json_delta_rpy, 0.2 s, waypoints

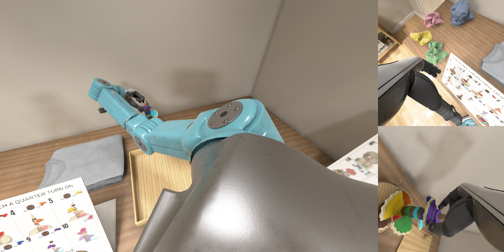R 488 -564 210, -58 -28 -76, 41 -91 3, 24, tips 15 20 124, 16 73 126, 7 44 67. L 586 131 405, -31 -40 -86, -79 -40 47, 96, tips 15 12 123, 21 -106 124, 4 -106 125. Base. Head -71 43. Camera 81 -78 630, 24 -69 -69, -94 -33 0

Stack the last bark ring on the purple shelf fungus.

{"right": {"position": {"x": 0.0, "y": 0.0, "z": 10.0}, "grip": 0.24, "thumb": {"thumb_x": 0.0, "thumb_y": 1.2, "thumb_z": 0.0}, "index": {"index_x": -1.0, "index_y": -0.9, "index_z": -1.0}, "middle": {"middle_x": 0.0, "middle_y": 0.0, "middle_z": 5.0}}, "left": {"position": {"x": 0.0, "y": -0.1, "z": 0.0}}, "head": {"pan": 0.1, "tilt": 0.0}}
